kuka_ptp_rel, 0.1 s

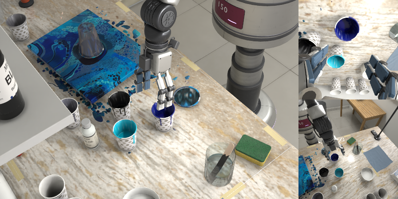R joints -13 50 87 12 27 5, 623 165 188, 25 16 -96, 0 99 16, 96. Torso joints 276. Camera 1056 825 1133, -34 -54 -77, -80 60 -6

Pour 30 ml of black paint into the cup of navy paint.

PTP_REL {A1 2.18, A2 0.41, A3 0.06, A4 -0.08, A5 -1.30, A6 -5.71}
